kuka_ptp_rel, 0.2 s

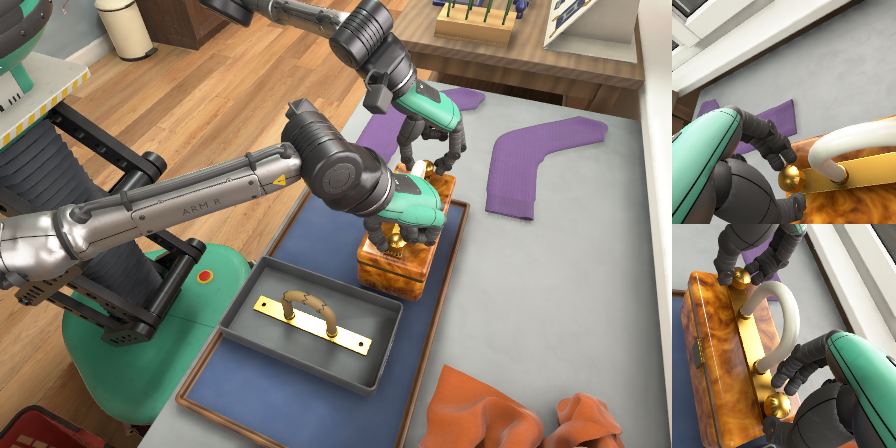R joints 75 21 -75 67 67 -51 3, 636 -15 846, 0 -1 -100, 75 66 0, 27, tips 15 26 124, 24 67 125, 6 68 125, -9 40 62, -22 40 55. L joints 58 22 -49 77 20 -77 53, 651 139 846, 0 -1 -100, -97 -25 0, 29, tips 15 -25 124, 24 -68 125, 7 -69 125, -9 -40 64, -21 -39 58. Torso joints 245. Camera 662 -340 1270, -20 60 -78, 96 29 -3

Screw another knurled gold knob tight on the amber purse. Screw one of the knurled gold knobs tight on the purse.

R: PTP_REL {A1 -0.08, A2 -0.48, A3 0.67, A4 -1.41, A5 2.65, A6 -0.27, A7 -4.99}
R: GRIP(20.2)
R: SET_thumb({thumb_x 0.0, thumb_y 0.2, thumb_z 0.1})
R: SET_index({index_x 0.0, index_y -3.8, index_z 0.6})
R: SET_middle({middle_x 0.0, middle_y -3.1, middle_z 0.2})
R: SET_ring({ring_x -0.5, ring_y 0.0, ring_z 1.4})
R: SET_little({little_x 0.0, little_y -0.5, little_z 2.2})
L: PTP_REL {A1 0.08, A2 -1.11, A3 0.11, A4 -0.60, A5 -2.24, A6 -2.26, A7 3.98}
L: GRIP(20.2)
L: SET_thumb({thumb_x 0.3, thumb_y -1.8, thumb_z 0.0})
L: SET_index({index_x 0.0, index_y 3.4, index_z 0.0})
L: SET_middle({middle_x 0.0, middle_y 2.8, middle_z 0.0})
L: SET_ring({ring_x 0.0, ring_y -0.2, ring_z 1.0})
